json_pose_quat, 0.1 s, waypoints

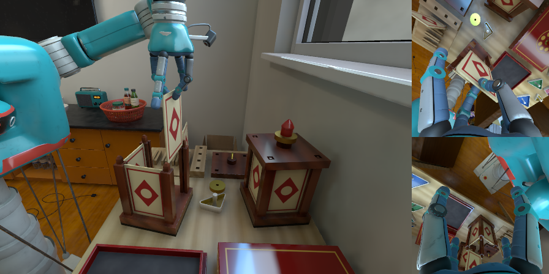R 245 -66 342, 0 0 -100, -9 100 0, 126, tips 0 -73 123, 72 0 123, 0 72 123, -72 0 123. L 487 176 332, -1 0 -100, 99 13 -1, 0, tips 0 4 122, 76 0 122, 0 -6 122, -81 0 120. Base. Camera 685 -179 427, -30 85 -43, 94 34 2
{"right": {"position": [0.245, -0.066, 0.342], "rotation": [0.002, 0.046, -0.999, 0.000], "gripper": 0.126, "thumb": [0.000, -0.073, 0.123], "index": [0.072, 0.000, 0.123], "middle": [0.000, 0.072, 0.123], "ring": [-0.072, 0.000, 0.123]}, "left": {"position": [0.487, 0.176, 0.332], "rotation": [0.005, -0.661, -0.751, 0.003], "gripper": 0.000, "thumb": [0.000, 0.004, 0.122], "index": [0.076, 0.000, 0.122], "middle": [0.000, -0.006, 0.122], "ring": [-0.081, 0.000, 0.120]}, "base": [0.000, 0.000, 0.000]}

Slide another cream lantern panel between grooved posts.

{"left": {"position": [0.488, 0.176, 0.325], "rotation": [0.005, -0.664, -0.748, -0.001], "thumb": [0.000, -0.016, 0.106], "middle": [0.000, 0.022, 0.098], "ring": [-0.085, 0.000, 0.117]}}
